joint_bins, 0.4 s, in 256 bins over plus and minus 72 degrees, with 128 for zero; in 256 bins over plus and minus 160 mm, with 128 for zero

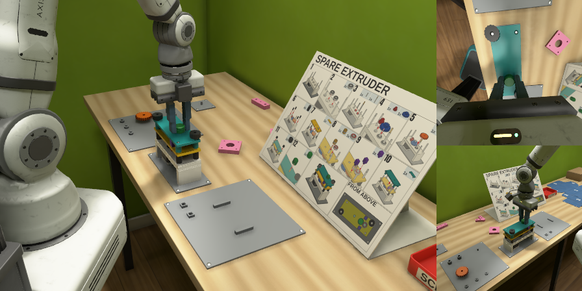R joints 28 14 132 0 34 -64, 391 -173 127, 1 0 -100, 59 -81 1, 23. Torso joints 489. Base. Camera -485 -404 568, 87 14 -48, 16 -99 0

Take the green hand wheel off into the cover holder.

128 122 126 128 136 128 1 128 128 128 128
